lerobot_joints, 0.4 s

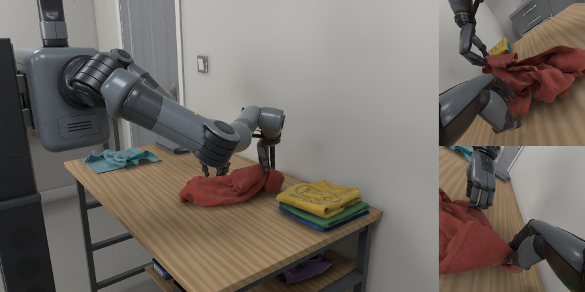R joints 41 45 -44 88 69 -56 -20, 650 -156 886, 4 -4 -100, 57 82 -1, 0, tips 14 36 124, 24 51 125, 6 54 126, -13 48 121. L joints 81 47 -108 96 104 -14 -20, 560 32 828, 0 -5 -100, -33 94 -5, 38, tips 17 -20 123, 26 -74 125, 6 -74 124, -15 -75 121. Torso joints 691. Base. Camera -201 -1061 1335, 56 78 -29, 81 -59 -2
{"right_j1.pos": 41.5, "right_j2.pos": 45.4, "right_j3.pos": -43.8, "right_j4.pos": 87.7, "right_j5.pos": 69.1, "right_j6.pos": -55.6, "right_j7.pos": -20.1, "right_grip.pos": 0, "right_thumb_x.pos": 14.1, "right_thumb_y.pos": 35.6, "right_thumb_z.pos": 124.4, "right_index_x.pos": 23.8, "right_index_y.pos": 51.1, "right_index_z.pos": 125.1, "right_middle_x.pos": 5.6, "right_middle_y.pos": 53.6, "right_middle_z.pos": 125.7, "right_ring_x.pos": -12.6, "right_ring_y.pos": 47.7, "right_ring_z.pos": 121.2, "left_j1.pos": 81.2, "left_j2.pos": 46.8, "left_j3.pos": -108.0, "left_j4.pos": 95.6, "left_j5.pos": 103.9, "left_j6.pos": -14.0, "left_j7.pos": -20.1, "left_grip.pos": 39, "left_thumb_x.pos": 17.0, "left_thumb_y.pos": -19.9, "left_thumb_z.pos": 123.3, "left_index_x.pos": 26.0, "left_index_y.pos": -73.7, "left_index_z.pos": 124.7, "left_middle_x.pos": 5.6, "left_middle_y.pos": -74.2, "left_middle_z.pos": 124.4, "left_ring_x.pos": -15.1, "left_ring_y.pos": -74.8, "left_ring_z.pos": 121.3, "t1.pos": 690.5, "forward.pos": 0.0, "left.pos": 0.0, "turn_left.pos": 0.0}

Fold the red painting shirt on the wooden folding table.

{"right_j1.pos": 41.5, "right_j2.pos": 45.3, "right_j3.pos": -43.8, "right_j4.pos": 87.7, "right_j5.pos": 69.1, "right_j6.pos": -55.7, "right_j7.pos": -20.1, "right_grip.pos": 0, "right_thumb_x.pos": 23.1, "right_thumb_y.pos": 81.2, "right_thumb_z.pos": 99.0, "right_index_x.pos": 21.9, "right_index_y.pos": 24.6, "right_index_z.pos": 111.3, "right_middle_x.pos": 5.6, "right_middle_y.pos": 38.7, "right_middle_z.pos": 117.5, "right_ring_x.pos": -13.0, "right_ring_y.pos": 47.8, "right_ring_z.pos": 121.1, "left_j1.pos": 78.9, "left_j2.pos": 44.0, "left_j3.pos": -108.9, "left_j4.pos": 92.8, "left_j5.pos": 101.8, "left_j6.pos": -11.4, "left_j7.pos": -19.2, "left_grip.pos": 39, "left_thumb_x.pos": 17.0, "left_thumb_y.pos": -19.6, "left_thumb_z.pos": 123.3, "left_index_x.pos": 26.0, "left_index_y.pos": -74.1, "left_index_z.pos": 125.4, "left_middle_x.pos": 5.6, "left_middle_y.pos": -73.9, "left_middle_z.pos": 124.4, "left_ring_x.pos": -15.4, "left_ring_y.pos": -74.6, "left_ring_z.pos": 121.3, "t1.pos": 690.5, "forward.pos": 0.0, "left.pos": 0.0, "turn_left.pos": 0.0}
